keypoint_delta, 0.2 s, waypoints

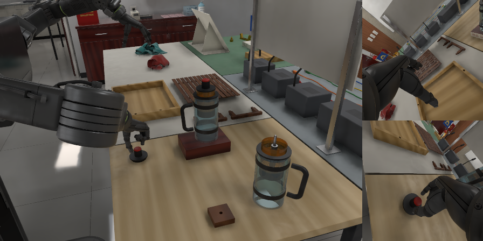R -165 480 756, 0 100 0, 61 0 79, 23, tips 12 15 105, 13 63 105, 6 37 62, -8 34 55, -18 33 50. L -189 246 1134, 0 100 0, -97 0 -23, 81, tips 13 10 103, 18 -89 104, 3 -90 105, -11 -90 102, -24 -88 86. Base. Camera 1328, -2 47 88, 100 5 0

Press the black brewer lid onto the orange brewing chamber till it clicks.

R500515500500501500500501501t500500500i499500500m500500500r500500500l500500499 L500500500500500499500500499 B500500500
